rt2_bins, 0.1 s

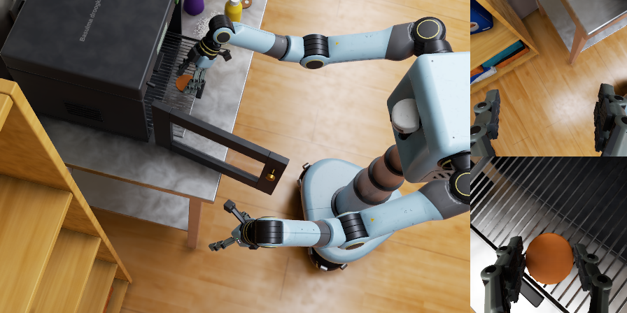R 767 -239 1082, 49 27 -83, 35 -93 -10, 61. L 682 264 1089, 37 -24 -90, -77 -61 -15, 104. Camera 837 600 2580, -13 -35 -93, -99 11 9

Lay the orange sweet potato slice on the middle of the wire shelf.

0 119 132 128 128 128 128 112 128 128 128 128 128 128 0
